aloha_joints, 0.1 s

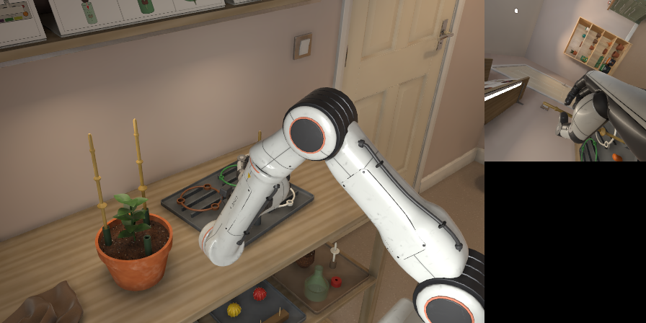R joints -12 43 112 123 -121 114, 649 -148 244, 79 -57 22, -58 -81 1, 9, tips 24 44 155, 25 88 157, 9 62 105, -14 57 94, -31 56 84. Torso joints 526. Camera -91 653 887, 61 -60 -52, -70 -71 1
[-0.216, 0.755, 1.958, 2.149, -2.109, 1.994, 0.07, 0.024, 0.044, 0.155, 0.025, 0.088, 0.157, 0.009, 0.062, 0.105, -0.014, 0.057, 0.094, -0.031, 0.056, 0.084, 0.526]

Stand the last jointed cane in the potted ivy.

[-0.201, 0.762, 1.938, 2.123, -2.094, 1.973, 0.04, 0.024, 0.046, 0.155, 0.026, 0.082, 0.156, 0.009, 0.062, 0.105, -0.014, 0.057, 0.094, -0.030, 0.056, 0.084, 0.526]
